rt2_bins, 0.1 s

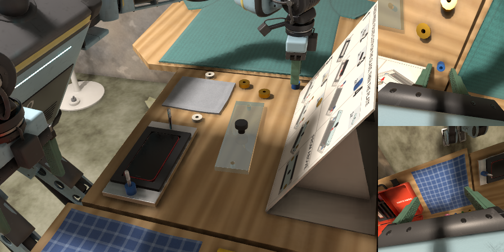R 359 -261 192, 0 0 -100, 0 100 0, 110. L 587 432 41, 0 1 -100, -14 99 1, 44. Camera 799 -549 635, -39 70 -60, 90 42 -9

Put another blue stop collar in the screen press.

0 128 128 128 128 128 128 0 128 128 125 128 128 128 153
